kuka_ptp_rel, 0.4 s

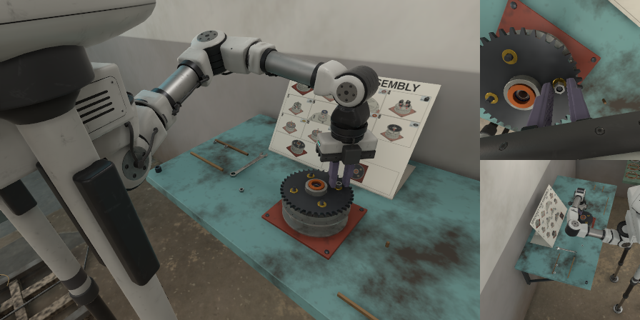R joints -4 108 92 111 74 83 -134, 521 -364 105, 0 1 -100, 48 -88 0, 20. Torso joints 597. Base. Camera 3 -415 500, 71 44 -55, 47 -88 -9

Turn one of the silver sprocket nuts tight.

PTP_REL {A1 -0.01, A2 -0.28, A3 -0.19, A4 0.03, A5 0.20, A6 0.29, A7 2.88}
GRIP(0.0)
